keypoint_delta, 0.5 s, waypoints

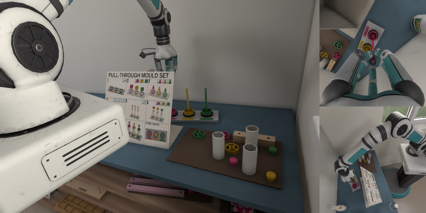R -2 283 912, 0 100 -1, 68 0 73, 3, tips 0 -8 146, 9 -3 147, 6 8 146, -6 8 147, -8 -2 148. Base. Camera 495, -6 42 90, 99 13 0

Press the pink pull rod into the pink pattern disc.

R499512500503499505497499498t500512493i482507487m489485489r512485488l520506485 B500500500
